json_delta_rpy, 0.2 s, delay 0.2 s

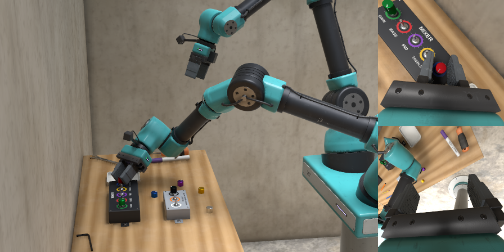R 522 -323 319, 36 9 -93, -45 -85 -26, 94. L 807 -68 66, 63 54 -56, 65 -76 0, 28. Camera 893 1760 839, -16 -94 -32, -99 17 -1

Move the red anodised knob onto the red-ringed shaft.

{"left": {"grip": 0.00}}
